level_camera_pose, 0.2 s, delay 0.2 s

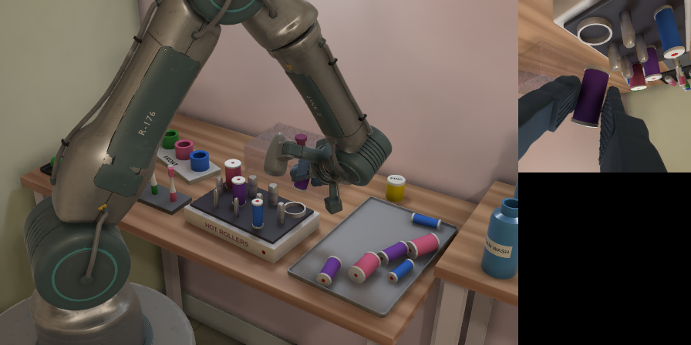R 68 627 1065, -33 57 75, -93 -34 -16, 26. Base. Camera 780, -1 51 86, 100 2 0
R517657516467557575407466484026 B500500500

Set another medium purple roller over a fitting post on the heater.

R510658512460552575409485462000
